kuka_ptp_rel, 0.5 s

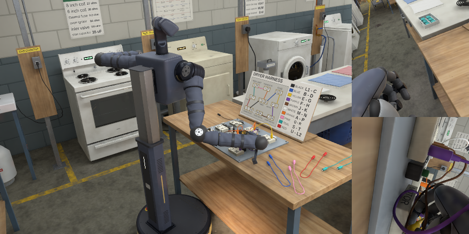R joints -27 24 50 82 104 -94 -172, 293 -483 25, 88 13 -45, -15 99 0, 0, tips 5 38 104, 20 51 108, 7 46 62, -10 43 56, -22 42 51. L joints 79 121 -84 123 120 -51 -12, 319 432 271, -6 -33 -94, -99 17 0, 13, tips 17 -27 106, 18 -67 108, 6 -44 74, -10 -40 66, -21 -39 60. Torso joints 817. Base. Camera -1025 -1407 865, 58 72 -38, 75 -65 -8

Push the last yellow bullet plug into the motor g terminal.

R: PTP_REL {A1 -1.38, A2 0.10, A3 1.70, A4 4.33, A5 1.17, A6 -0.28, A7 3.77}
R: SET_thumb({thumb_x -1.2, thumb_y -8.2, thumb_z 8.7})
R: SET_index({index_x -2.2, index_y 8.6, index_z 9.6})
R: SET_ring({ring_x 0.1, ring_y 1.1, ring_z -1.8})
R: SET_little({little_x -0.4, little_y -0.1, little_z -1.2})
L: PTP_REL {A1 0.05, A2 0.08, A3 -0.10, A4 -0.05, A5 0.10, A6 -0.02, A7 -0.19}
L: GRIP(13.4)
